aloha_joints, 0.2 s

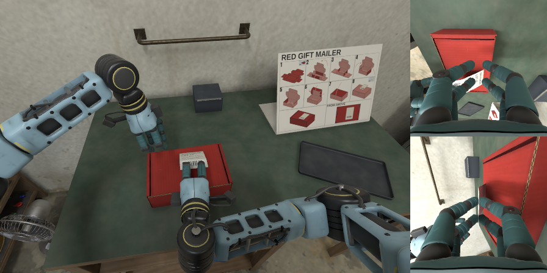R joints 42 22 -92 122 -31 -104 -93, 433 -23 132, 94 -7 -32, -32 1 -95, 0, tips 19 -6 130, 19 7 130, -19 6 131, -19 -7 131. L joints 73 28 -68 86 81 -94 -123, 512 73 161, -3 -19 -98, 100 3 -3, 12, tips 19 14 131, 19 -14 131, -19 -14 131, -19 14 131. Torso joints 657. Base. Camera 132 -10 596, 66 -9 -75, -14 -99 0
[1.274, 0.481, -1.187, 1.505, 1.417, -1.645, -2.147, 0.11, 0.019, 0.014, 0.131, 0.019, -0.014, 0.131, -0.019, -0.014, 0.131, -0.019, 0.014, 0.131, 0.738, 0.382, -1.605, 2.137, -0.535, -1.817, -1.623, 0.00, 0.019, -0.006, 0.130, 0.019, 0.007, 0.130, -0.019, 0.006, 0.131, -0.019, -0.007, 0.131, 0.657, 0.000, 0.000, 0.000]

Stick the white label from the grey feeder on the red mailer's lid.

[1.308, 0.271, -1.248, 1.339, 1.375, -1.680, -2.089, 0.11, 0.019, 0.014, 0.132, 0.019, -0.014, 0.131, -0.019, -0.013, 0.132, -0.019, 0.014, 0.131, 0.712, 0.379, -1.543, 2.138, -0.395, -1.809, -1.660, 0.00, 0.019, -0.003, 0.129, 0.019, 0.003, 0.129, -0.019, 0.000, 0.128, -0.019, -0.001, 0.129, 0.657, 0.000, 0.000, 0.000]
